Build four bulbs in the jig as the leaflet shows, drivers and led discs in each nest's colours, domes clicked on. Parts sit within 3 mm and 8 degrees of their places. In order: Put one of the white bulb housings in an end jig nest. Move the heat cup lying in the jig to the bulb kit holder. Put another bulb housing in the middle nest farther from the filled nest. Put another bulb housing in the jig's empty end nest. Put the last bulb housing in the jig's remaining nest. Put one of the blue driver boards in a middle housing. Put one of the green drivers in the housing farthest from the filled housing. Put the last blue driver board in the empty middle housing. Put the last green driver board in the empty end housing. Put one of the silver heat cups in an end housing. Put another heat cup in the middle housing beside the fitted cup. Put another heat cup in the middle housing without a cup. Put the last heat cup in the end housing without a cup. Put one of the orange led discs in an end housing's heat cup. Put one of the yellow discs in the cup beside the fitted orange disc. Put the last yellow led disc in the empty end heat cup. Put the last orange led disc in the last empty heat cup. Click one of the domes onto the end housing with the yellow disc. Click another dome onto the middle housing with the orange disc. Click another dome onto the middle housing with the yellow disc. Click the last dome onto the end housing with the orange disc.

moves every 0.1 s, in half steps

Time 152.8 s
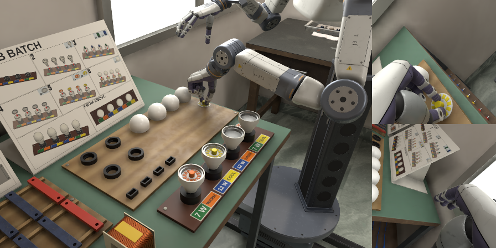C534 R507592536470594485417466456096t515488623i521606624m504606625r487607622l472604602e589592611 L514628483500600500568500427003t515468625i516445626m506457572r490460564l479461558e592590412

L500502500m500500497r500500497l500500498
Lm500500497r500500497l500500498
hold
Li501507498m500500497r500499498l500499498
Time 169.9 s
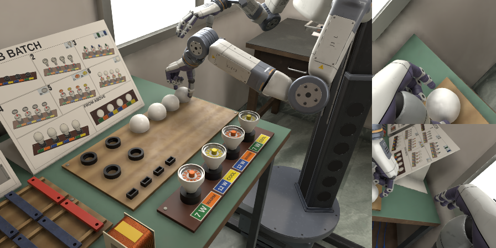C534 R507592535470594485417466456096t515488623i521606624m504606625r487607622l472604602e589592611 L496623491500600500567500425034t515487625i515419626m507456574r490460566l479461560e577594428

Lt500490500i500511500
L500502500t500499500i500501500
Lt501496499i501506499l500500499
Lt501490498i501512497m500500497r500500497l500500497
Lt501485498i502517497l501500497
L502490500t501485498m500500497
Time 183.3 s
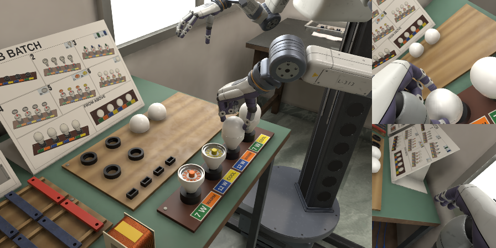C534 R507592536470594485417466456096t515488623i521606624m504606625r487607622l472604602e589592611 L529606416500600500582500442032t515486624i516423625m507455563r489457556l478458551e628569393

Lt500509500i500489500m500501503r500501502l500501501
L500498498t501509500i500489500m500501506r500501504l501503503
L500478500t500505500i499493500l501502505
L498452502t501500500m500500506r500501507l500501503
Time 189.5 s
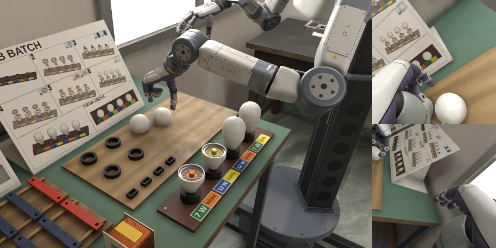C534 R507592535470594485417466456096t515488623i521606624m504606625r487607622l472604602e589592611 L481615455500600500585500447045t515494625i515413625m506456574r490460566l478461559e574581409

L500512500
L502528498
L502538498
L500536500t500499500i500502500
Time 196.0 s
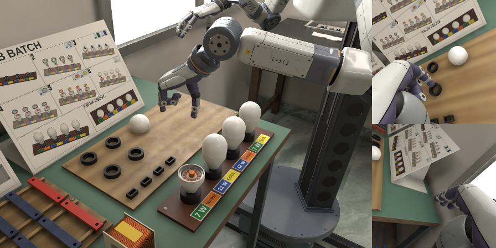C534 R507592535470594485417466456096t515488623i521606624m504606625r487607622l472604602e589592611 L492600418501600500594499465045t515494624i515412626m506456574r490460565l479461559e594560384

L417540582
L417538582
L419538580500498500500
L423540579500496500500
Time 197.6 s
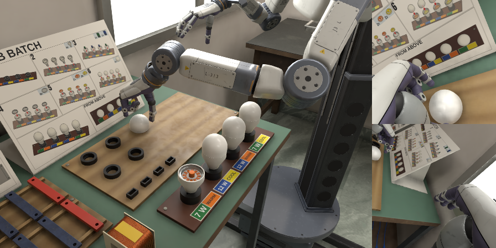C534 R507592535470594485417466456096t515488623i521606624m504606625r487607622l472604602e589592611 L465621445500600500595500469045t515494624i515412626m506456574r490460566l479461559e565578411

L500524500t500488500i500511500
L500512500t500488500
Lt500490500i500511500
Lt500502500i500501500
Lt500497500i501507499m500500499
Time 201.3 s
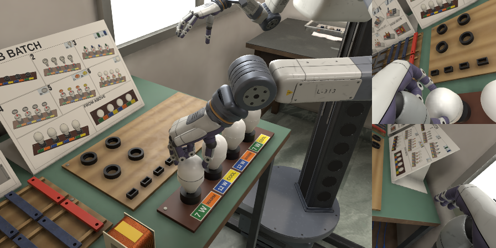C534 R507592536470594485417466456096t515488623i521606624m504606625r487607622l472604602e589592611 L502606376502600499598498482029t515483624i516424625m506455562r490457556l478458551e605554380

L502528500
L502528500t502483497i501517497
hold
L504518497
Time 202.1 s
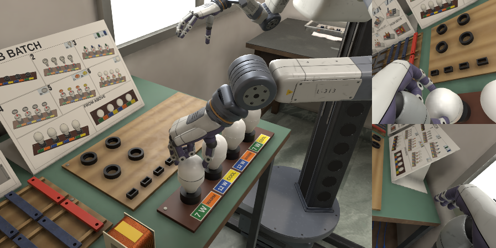C534 R507592536470594485417466456096t515488623i521606624m504606625r487607622l472604602e589592611 L502606376502600499598497482029t516484624i515425625m506455562r490457556l478458551e605554380

L500496500t500483497
hold
hold
hold
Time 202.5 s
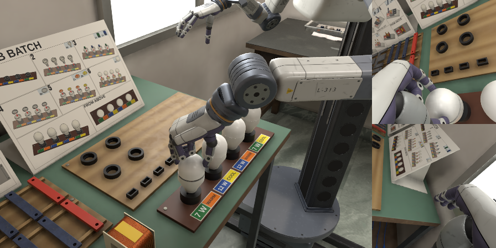C534 R507592536470594485417466456096t515488623i521606624m504606625r487607622l472604602e589592611 L502605376503600499598497482029t515484624i515425625m506455562r490457556l478458551e605553380

L500506500
L500512500
L500518500
L502522500
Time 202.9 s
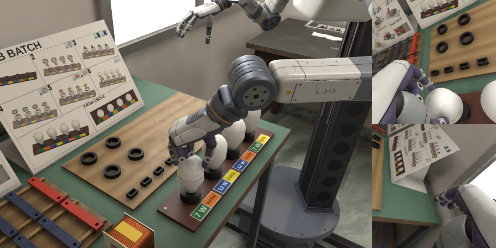C534 R507592536470594485417466456096t515488623i521606624m504606625r487607622l472604602e589592611 L502606376502600499598498482029t515484624i514425625m506455562r490457556l478458551e605554380

L502528500
L502532500
L502534500
L504530499
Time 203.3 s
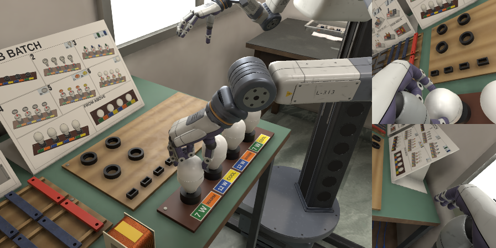C534 R507592536470594484417466456096t515488623i521606624m504606625r487607622l472604602e589592611 L501607376501600499598499482029t514484624i514425625m506455562r490457556l478458551e604555381

L504520499
L504510497
L504500497
L504492499
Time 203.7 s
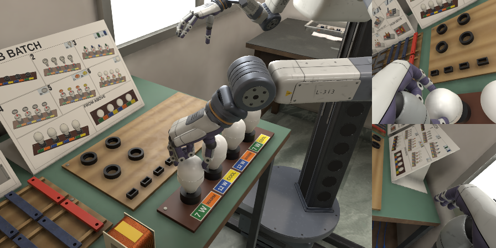C534 R507592536470594485417466456096t515488623i521606624m504606625r487607622l472604602e589592611 L501606376502600499598498482029t514484624i514425625m506455562r490457556l478458551e605554380

L502492500
hold
hold
hold
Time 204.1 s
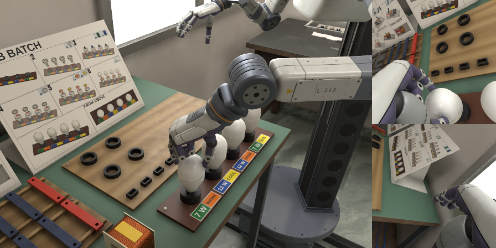C534 R507592536470594485417466456096t515488623i521606624m504606625r487607622l472604602e589592611 L502605376502600499598498482029t514484624i514425625m506455562r490457556l478458551e605553380

hold
L500504500t501492499i501509499
L502506500t500499500i500501500
Lt500502500i500498500
Lt500504500i500496500
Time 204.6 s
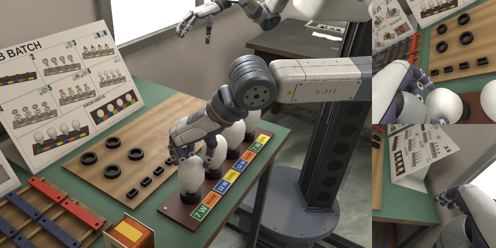C534 R507592536470594485417466456096t515488623i521606624m504606625r487607622l472604602e589592611 L502606376502600499598498482032t514486624i514423626m506455562r490457556l478458551e605554380

Lt500510500i500489500m500501503r500501502l500501501
L500498500i501489500m500501507r500503503l501503503
L500476500t501505500i501493500m500501509r500502506l501502505
L504450499500498500500i501499500m500501507r500501504
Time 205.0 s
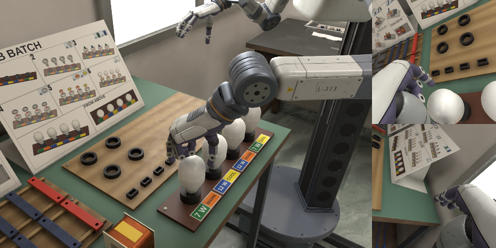C534 R507592535470594485417466456096t515488623i521606624m504606625r487607622l472604602e589592611 L502603376503600499598497482045t515494624i515412626m506457570r490460560l479461555e605553380

L519426493500494500500t500499500m500500505r500500503l500500503
L538416483500488500500t500499500r500500502l500499503
L562428471500482502500r500500502
L584448461500474502500m500500501r500500502l500500502
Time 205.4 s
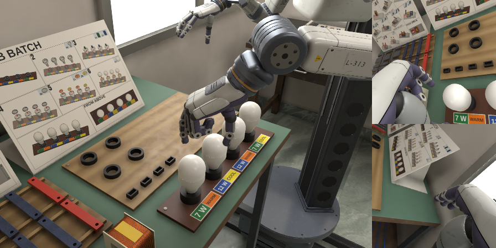C534 R507592536470594484417466456096t515488623i521606624m504606625r487607622l472604602e589592611 L509589373502600499599498490043t515493624i515413626m506457573r490460563l478460558e612550379

L597468454500472502500r500500502
L595478453500472502500r500500502l500500501
L576484462500480500500r500500502l501500501
L552486474500488500500
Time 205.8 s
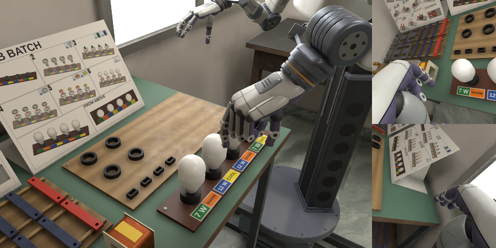C534 R507592535470594484417466456096t515488623i521606624m504606625r487607622l472604602e589592611 L527584364500600500600500508043t515493624i515413626m506457574r490460565l478460559e627559386

L526490487
L509498496502498498500
hold
hold
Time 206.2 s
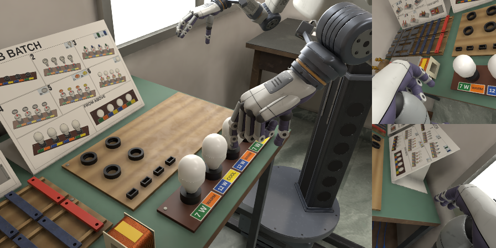C534 R507592535470594485417466456096t515488623i521606624m504606625r487607622l472604602e589592611 L531582363500600500599500510043t515493624i515413626m506457574r490460566l479461559e628559387

L500500500
hold
hold
hold
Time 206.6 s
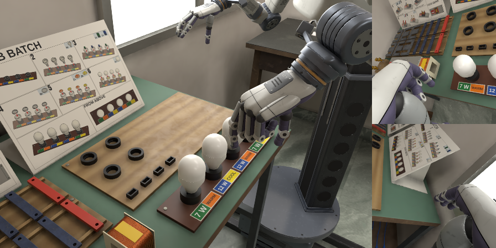C534 R507592535470594485417466456096t515488623i521606624m504606625r487607622l472604602e589592611 L531582363500600500599500510043t515493624i515413626m506457574r490460566l479461559e628559387

hold
hold
hold
hold
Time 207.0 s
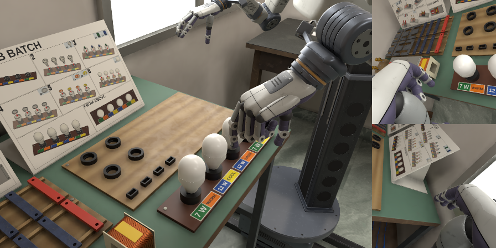C534 R507592535470594485417466456096t515488623i521606624m504606625r487607622l472604602e589592611 L531582363500600500599500510043t515493624i515413626m506457574r490460566l479461559e628559387

done
